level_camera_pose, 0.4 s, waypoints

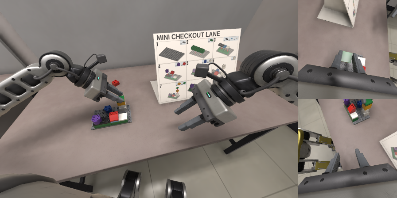R 99 266 173, -59 81 -1, -2 0 100, 48. L -120 290 295, 62 77 15, 24 0 -97, 31. Base. Camera 373, 0 72 70, 100 0 0
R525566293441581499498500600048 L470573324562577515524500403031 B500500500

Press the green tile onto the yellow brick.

R525567293441581500500501600048 L470576323561578515524500403021
